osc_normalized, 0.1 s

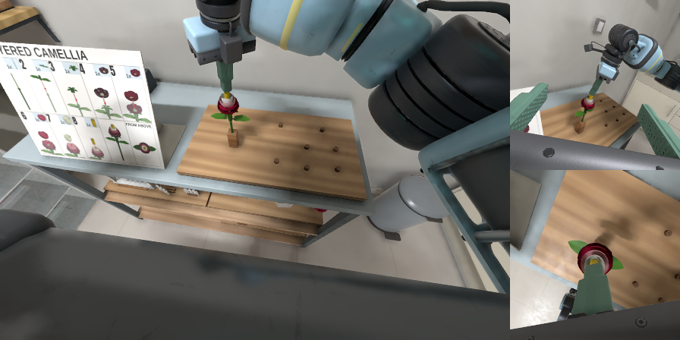R 564 121 225, 12 10 -99, 61 -79 -1, 0. L 396 367 367, 64 -77 -7, -76 -64 7, 110. Base. Camera 210 9 446, 53 7 -85, 13 -99 0

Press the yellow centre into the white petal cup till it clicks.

[-0.002, -0.001, 0.006, 0.000, 0.000, 0.000, 1.00, 0.000, 0.000, 0.000, 0.000, 0.000, 0.000, -1.00, 0.000, 0.000, 0.000]
